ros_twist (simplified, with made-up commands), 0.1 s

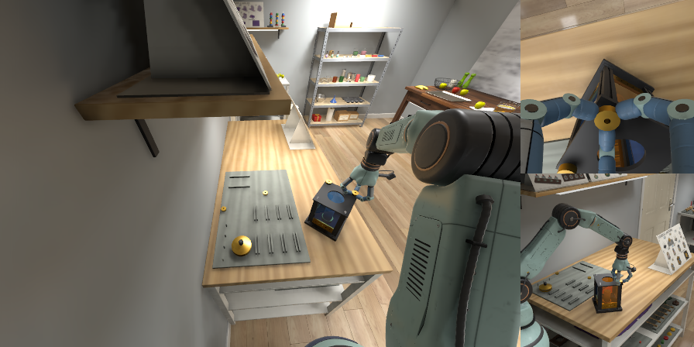R 500 -219 174, -1 1 -100, -74 68 1, 21, tips 0 -19 131, 17 9 132, -16 9 132. Base. Head -5 41. Camera 53 203 712, 75 -6 -66, -8 -100 0

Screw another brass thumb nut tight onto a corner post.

twist: {linear: {x: 0.000, y: 0.000, z: 0.000}, angular: {x: -0.08, y: 0.02, z: -2.23}}
gripper: {position: 0.007}
thumb: {thumb_x: 0.000, thumb_y: 0.000, thumb_z: 0.000}
index: {index_x: 0.000, index_y: 0.000, index_z: 0.000}
middle: {middle_x: 0.000, middle_y: 0.000, middle_z: 0.000}
cmd_vel: {linear: {x: 0.000, y: 0.000}, angular: {z: 0.00}}
head: {pan: 0.00, tilt: 0.00}
